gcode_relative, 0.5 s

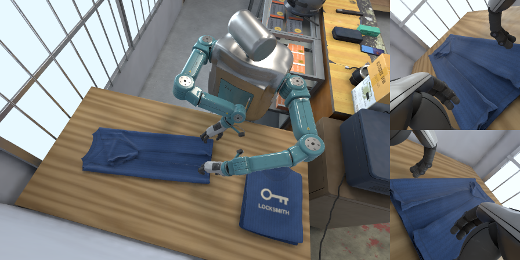R 424 27 86, 2 -1 -100, 73 -69 2, 50, tips 15 15 124, 21 79 125, 4 79 126. L 578 113 85, 0 -2 -100, -40 91 -2, 49, tips 15 -15 124, 21 -79 125, 4 -79 125. Base. Camera 894 187 1045, -43 -24 -87, -55 83 4

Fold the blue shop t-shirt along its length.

T1 G91 G1 X2.3 Y-1.5 Z-51.5 A-1.5 B-0.9 C-0.1 S49.7
T2 G91 G1 X2.4 Y-6.9 Z-51.1 A-1.8 B-0.8 C0.0 S49.2
